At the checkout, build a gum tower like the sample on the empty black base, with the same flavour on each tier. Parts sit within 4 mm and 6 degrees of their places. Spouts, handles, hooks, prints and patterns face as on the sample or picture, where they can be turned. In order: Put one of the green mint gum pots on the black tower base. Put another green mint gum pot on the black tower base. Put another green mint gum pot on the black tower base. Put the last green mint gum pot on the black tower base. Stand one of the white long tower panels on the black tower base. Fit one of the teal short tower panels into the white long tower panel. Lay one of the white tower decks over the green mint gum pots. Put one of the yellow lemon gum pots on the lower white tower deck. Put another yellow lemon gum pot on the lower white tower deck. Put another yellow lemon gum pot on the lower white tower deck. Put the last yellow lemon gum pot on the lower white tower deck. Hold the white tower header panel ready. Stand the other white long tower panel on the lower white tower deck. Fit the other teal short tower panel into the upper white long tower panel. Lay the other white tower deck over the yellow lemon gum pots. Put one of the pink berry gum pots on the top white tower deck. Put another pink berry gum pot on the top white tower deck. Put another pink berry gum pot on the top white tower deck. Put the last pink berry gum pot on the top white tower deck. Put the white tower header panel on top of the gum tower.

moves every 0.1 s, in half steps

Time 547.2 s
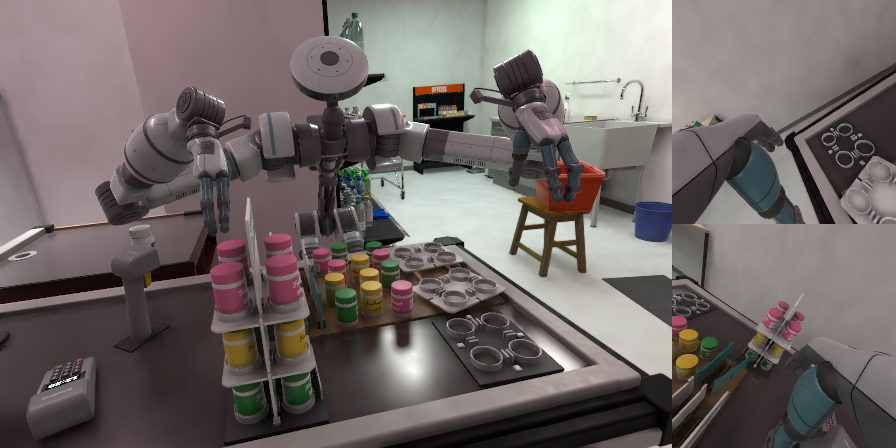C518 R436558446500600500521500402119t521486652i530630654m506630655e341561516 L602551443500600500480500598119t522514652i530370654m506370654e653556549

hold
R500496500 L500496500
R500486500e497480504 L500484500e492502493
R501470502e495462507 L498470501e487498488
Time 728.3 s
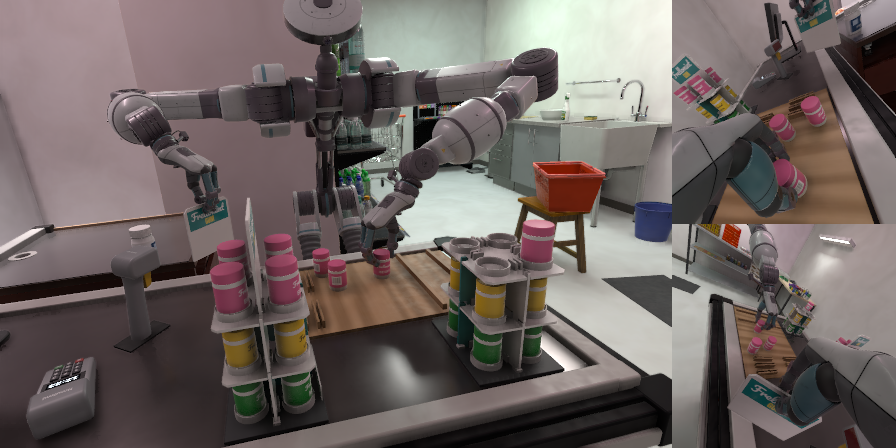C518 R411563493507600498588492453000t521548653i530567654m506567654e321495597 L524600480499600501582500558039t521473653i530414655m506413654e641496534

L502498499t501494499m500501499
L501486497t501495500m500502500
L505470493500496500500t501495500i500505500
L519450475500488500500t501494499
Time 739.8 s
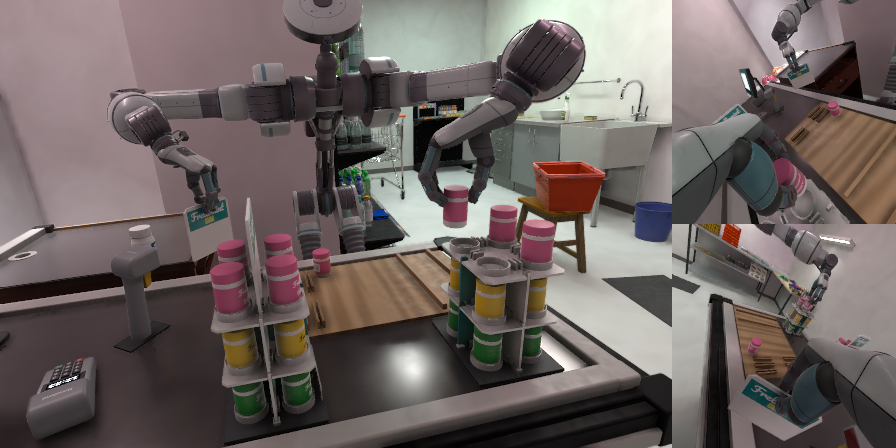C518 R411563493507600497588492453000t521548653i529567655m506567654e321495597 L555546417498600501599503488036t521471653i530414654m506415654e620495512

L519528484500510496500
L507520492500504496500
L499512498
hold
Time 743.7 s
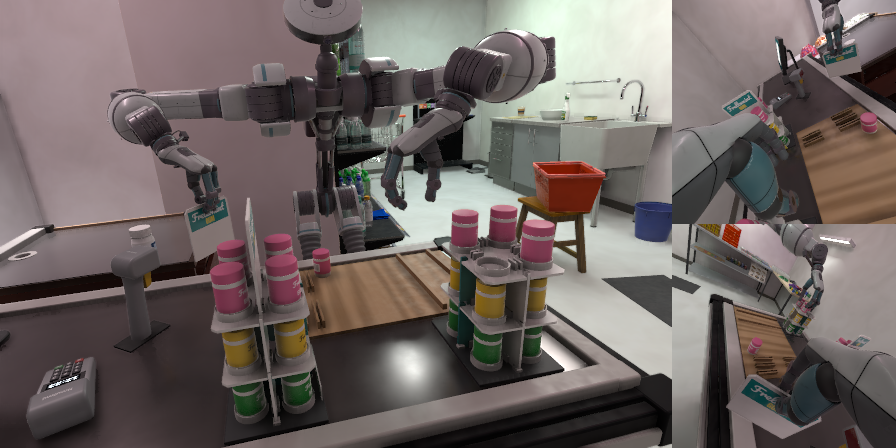C518 R411563493507600497588492453000t521548653i530566654m505568655e321495597 L536551436501600500591499540053t521479653i530405654m506405655e634487527

L445534555499450503500e504440518
L451532549499456503500e496440509
L456530547498460501500e487446500
L456530547498460501500e480454492
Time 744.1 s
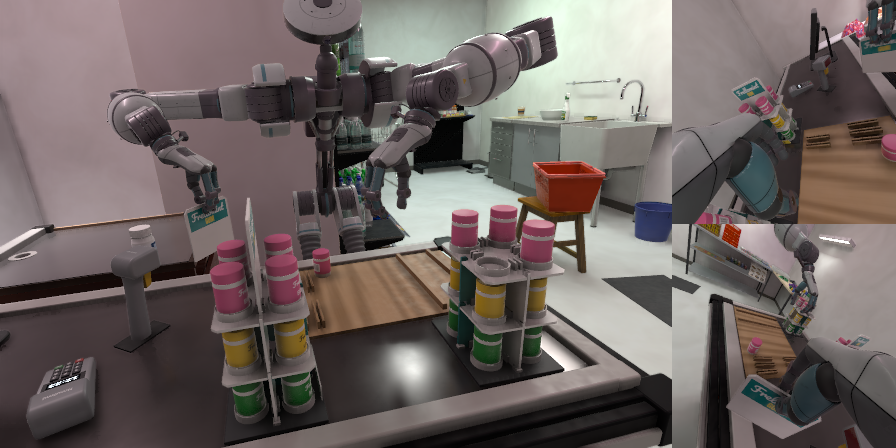C518 R411563493507600498588492453000t521548653i530566654m505568655e321495597 L525557446500600500573500568053t521479653i530405654m506405655e634475529

L456530547500458500500e476472483
L454532547501458502500e477500476
L454532546500458500500e475518468
L447534551500450500500e463526454
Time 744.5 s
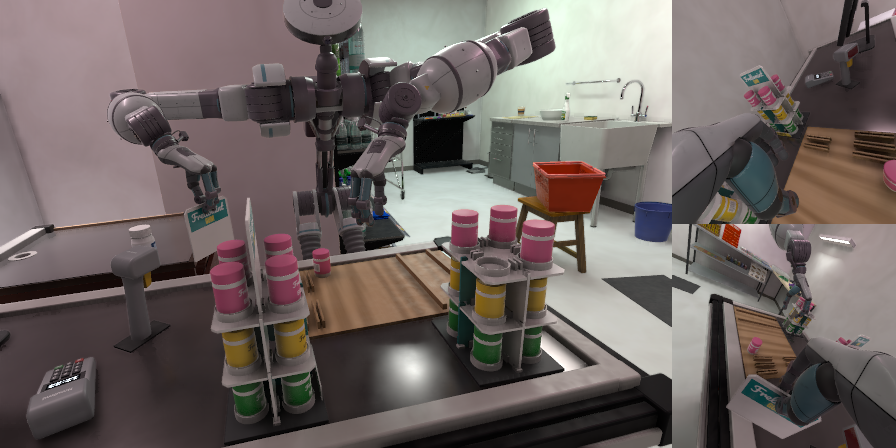C518 R411563493507600497588492453000t521548653i530566654m505568655e321495597 L516563456500600500550500587053t521479653i530405654m506405655e629473525

Re500500500 L437542563500442500500e444538437
L428546570498436501500e422544420
Rm501494497 L421552575499428498500e385550401
L419558579501426497500e355560394
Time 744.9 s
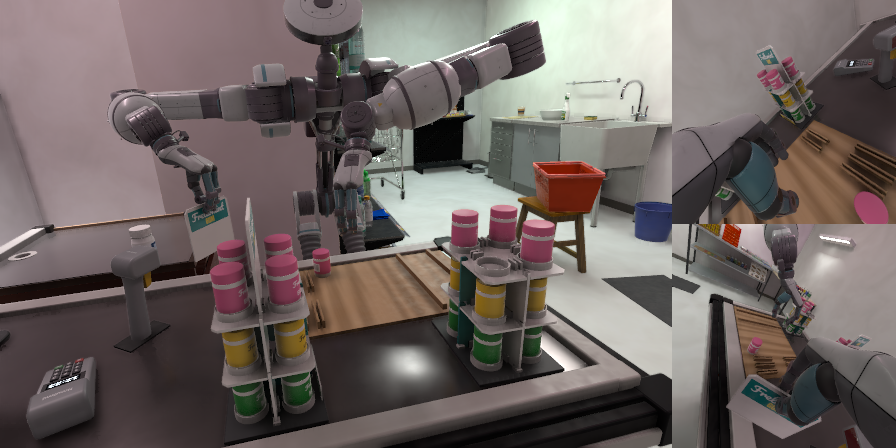C518 R411563493507600498588493453000t521548653i530566654m506568655e321496597 L502573469499600500507500600053t521479653i530405654m506405655e614482509

L420556578499428498500e346566403
L427558573501438497500e351574421
L440550559501456497500e378566445
L458544546501476497500e414552467
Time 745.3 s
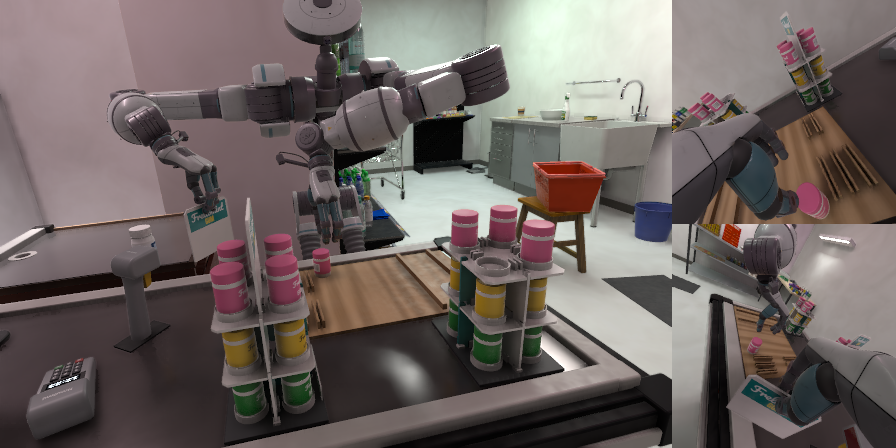C518 R411563493507600498588493453000t521548653i530566654m506567654e321496597 L487584483499600499465501594053t521479653i530405654m506405655e586496493

L478534527501490497500e452534484
L491524513e474520493
hold
L498504501
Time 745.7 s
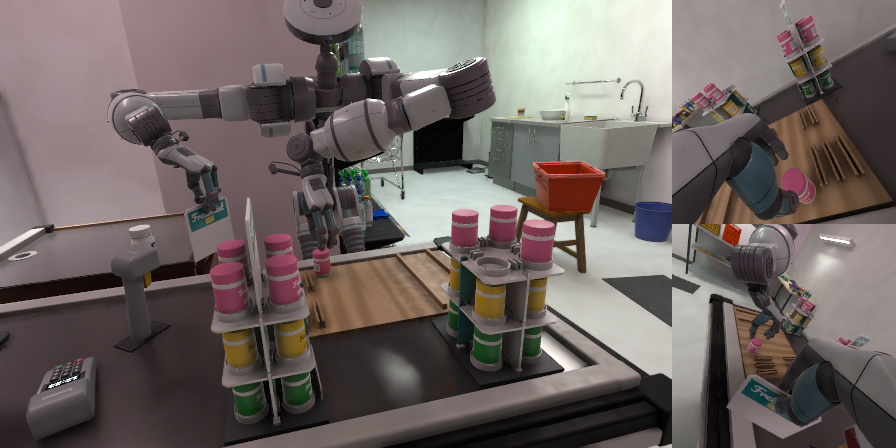C518 R411563493507600498588492453000t521548653i530566654m506567654e321496597 L484589487500600499460501592053t521479653i530405654m506405655e580501490

hold
hold
hold
L500514500501500502500
L500530500
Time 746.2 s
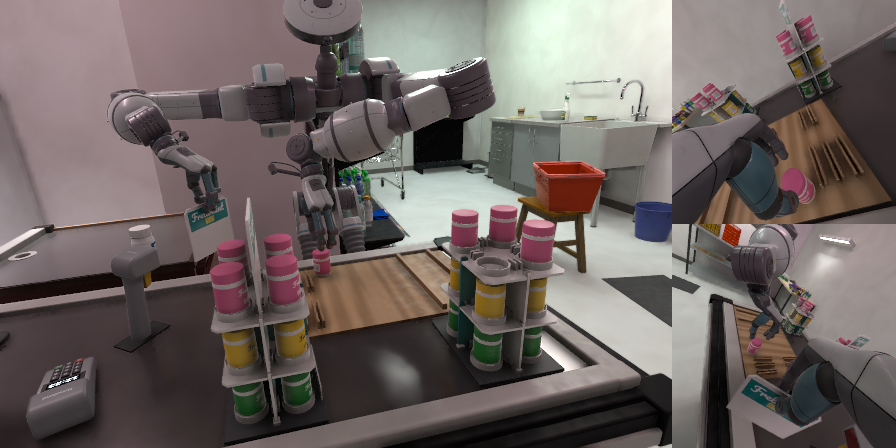C518 R411563493507600497588492453000t521548653i530566654m506567654e321496597 L484590487500600499460500592053t521479653i530405654m506405655e580502490

L502544499e496526500
L500546500e493524499
L500540500e493522499
L500528500
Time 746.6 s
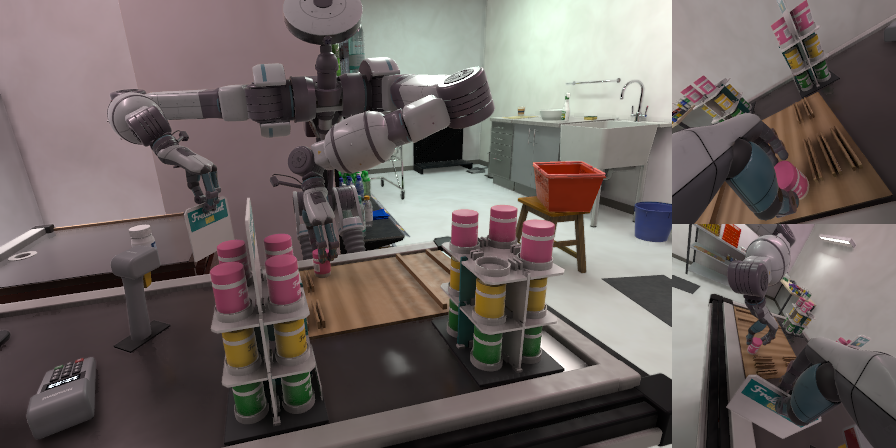C518 R411563493507600497588492453000t521548653i530566654m506567654e321496597 L484599487499600500460500592053t521479653i530405654m506405655e579507490

hold
L500504500
hold
Rt502516494i499490496
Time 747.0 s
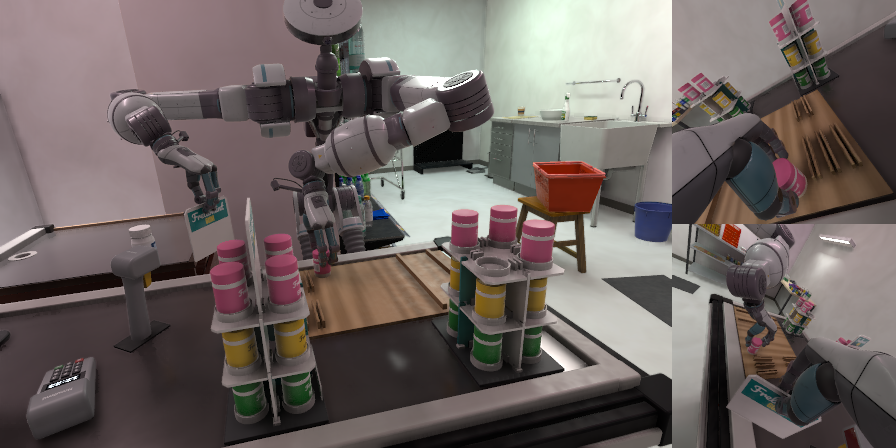C518 R411563493507600497588492453000t521548653i530566654m506567654e321496597 L484601487499600500460500592053t521479653i530405654m506405655e579508490

Lt501497500i500501500m500502500
Lt501493500i500504500m500506500
Lt500490500i500508500m500509500
Lt500489500i500510500m500510500
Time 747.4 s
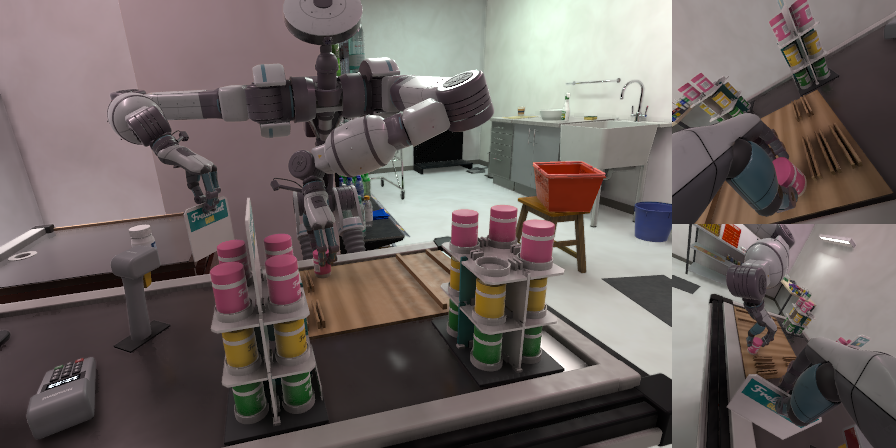C518 R411563493507600498588492453000t521548653i530567654m506567654e321496597 L484601487499600500460500592041t521472653i530410654m506412655e579508490

Lt500494500i500511500m500511500
Lt500498499i500499500m500500499
Lt501494498i499500499m500499498
hold
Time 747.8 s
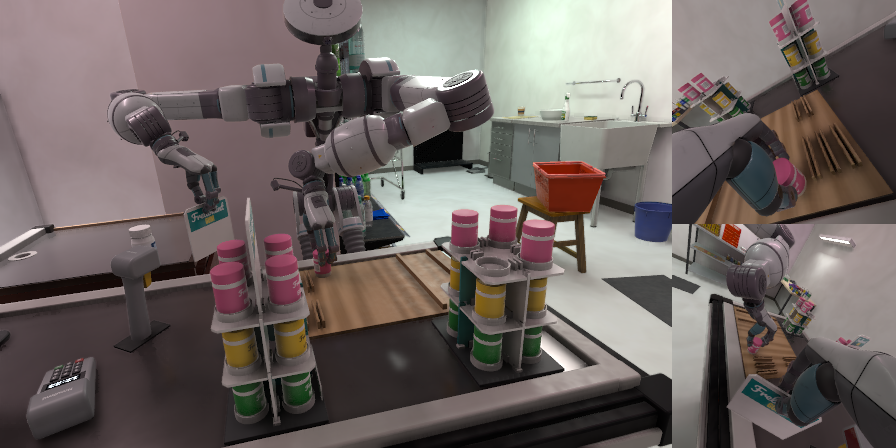C518 R411563493507600498588492453000t521548653i530567654m506567654e321496597 L484601487499600500460500592039t522471653i530411654m505412654e579508490

L500498500t500492499i500504499m500504499
L502486499t500494499i500505499
L504470494
L518448478500504500500e533454508
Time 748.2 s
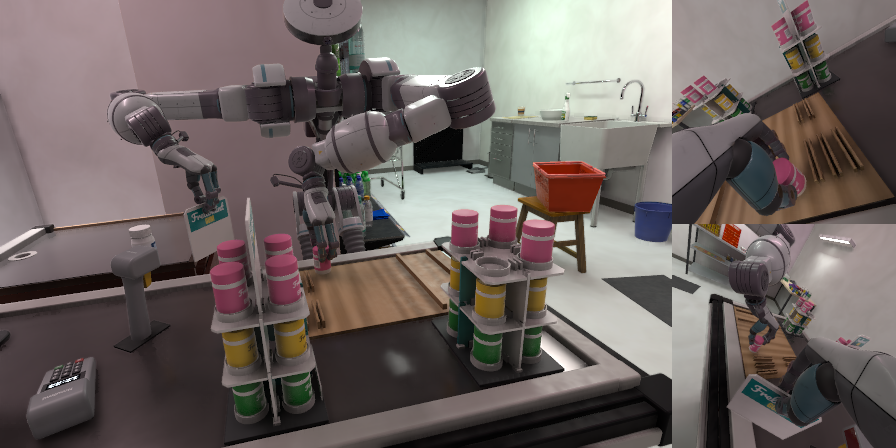C518 R411563493507600498588492453000t521548653i530567654m506567654e321496597 L484597486499600500461500592037t522470653i530412654m505414654e580507491

L535432458500512500500e556432519
L552420434500522500500e593414534
L563418421502532499500e607414549
L572420412500540500500e617420564
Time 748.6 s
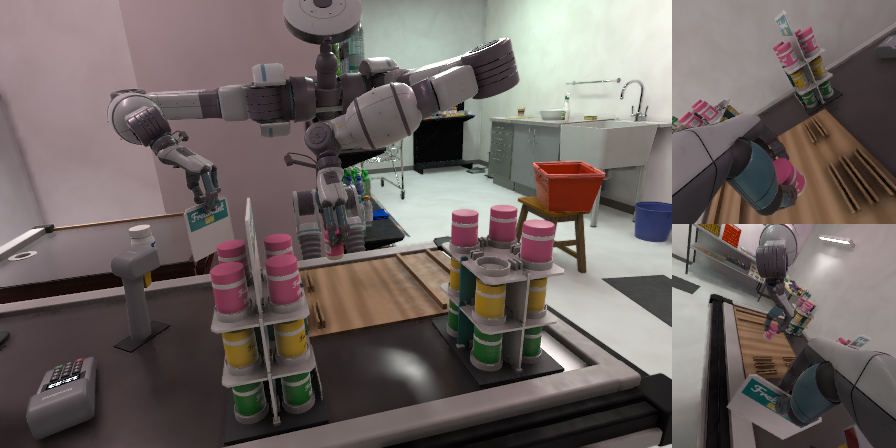C518 R411563493508600497588492453000t521548653i530567654m506567654e321496597 L495581472500600500478500597036t522470653i530412654m505414654e595491497

L573424410501542502500e617432573
L574428407501542502500e607444576
L573428405501542502500e593452574
L573430405499542503500e580458570
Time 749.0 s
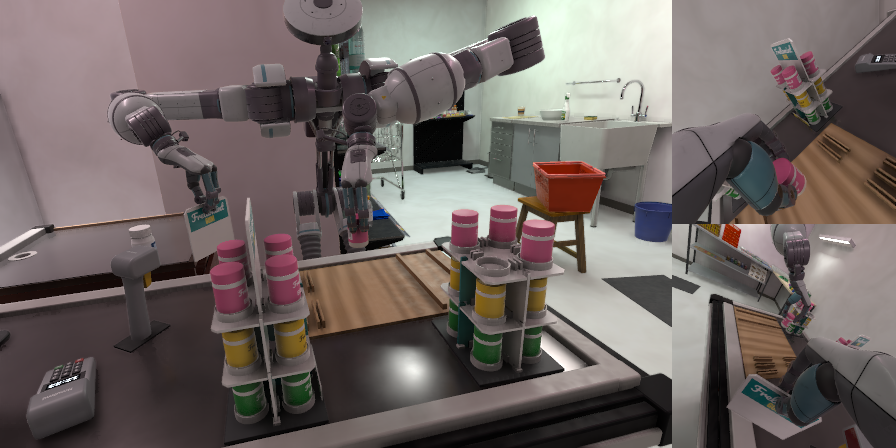C518 R411563493507600497588492453000t521548653i530567654m506567654e321496597 L510566454500600501508499600036t522470653i530413654m505414654e616478512

L575428404498542501500
L576430406498542501500
L575430404499542503500
L573432405501540502500e526488529
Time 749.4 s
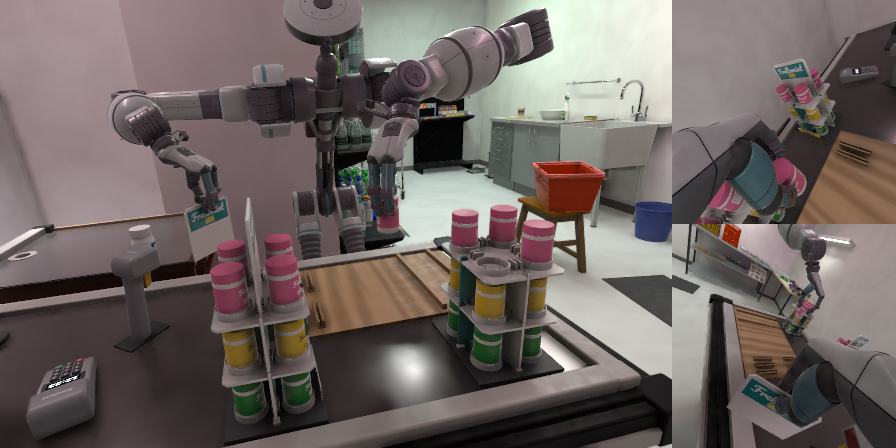C518 R411563493507600497588492453000t521548653i530567654m506567654e321496597 L526551435500600501537499593036t522470653i530413654m505414654e627473523

Re501498497 L571434409501540502500e514494515
L569434410498540501500e506508504
L570438411498540501500e501526493
L572438408500540500500e489536479
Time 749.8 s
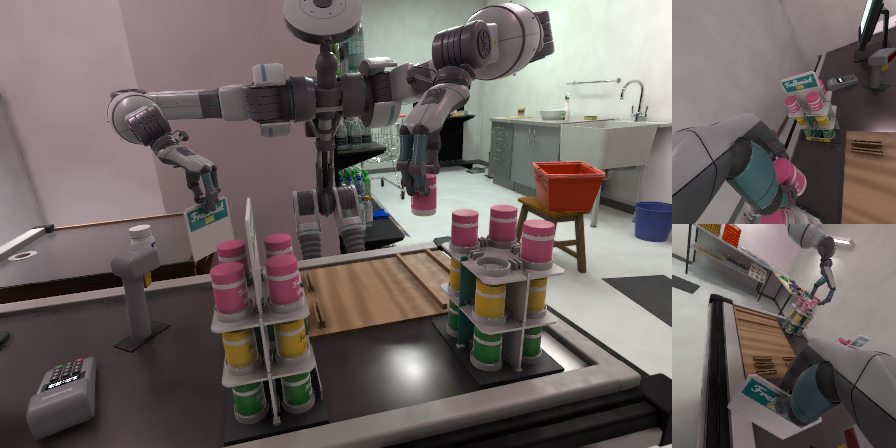C518 R411563493507600497588492453000t521548653i530567654m506567654e321495597 L539539419500600501559500581036t522470653i530413654m505414654e629474524

L575448404500542500500e471540461
L573466405500540500500e461544453
Re499494498 L569488410497536499500t499494499e450538445
L557534427499532498500
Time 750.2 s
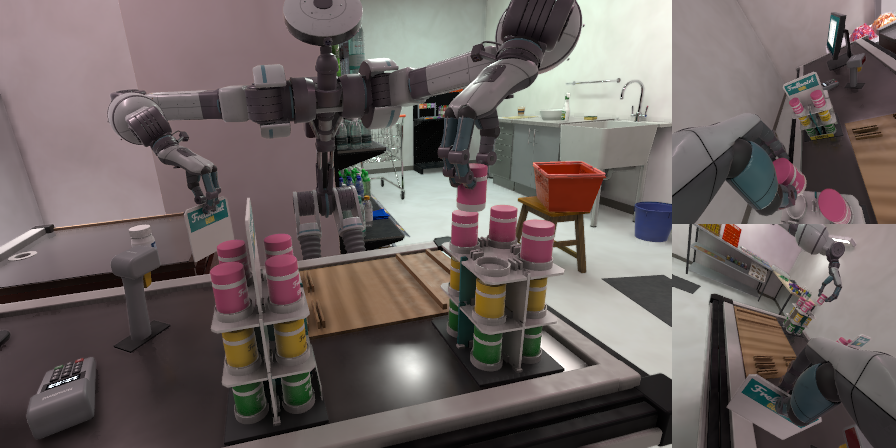C518 R411563493507600497588492453000t521548653i530567654m506567654e321496597 L556532398499600501581500559036t521470653i530413654m505414654e622483515

L542554441499528498500
L528584466501520497500
L515578481499512498500
L506558495e495524494
